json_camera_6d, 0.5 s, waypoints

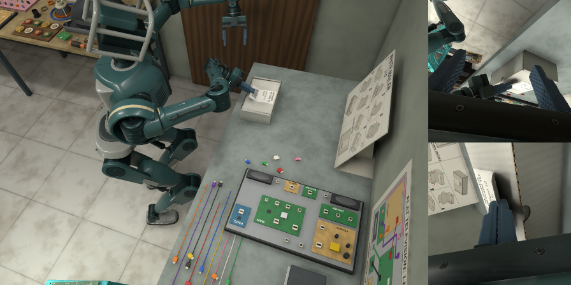R 168 -232 1469, 86 48 19, -41 40 82, 0. L 99 -477 1563, 5 92 38, 100 -3 -7, 85. Base. Camera 1876, -7 -58 -81
{"right": {"position": [0.168, -0.232, 1.469], "rotation": [-0.317, 0.783, -0.535, -0.407, 0.397, 0.823], "gripper": 0.000}, "left": {"position": [0.099, -0.477, 1.563], "rotation": [0.057, -0.385, 0.921, 0.997, -0.027, -0.073], "gripper": 0.085}, "base": [0.000, 0.000, 0.000]}

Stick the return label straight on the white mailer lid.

{"right": {"position": [0.172, -0.236, 1.462], "rotation": [-0.318, 0.786, -0.530, -0.411, 0.390, 0.824], "gripper": 0.022}, "left": {"position": [0.099, -0.477, 1.563], "rotation": [0.057, -0.385, 0.921, 0.997, -0.027, -0.073], "gripper": 0.085}, "base": [0.000, 0.000, 0.000]}
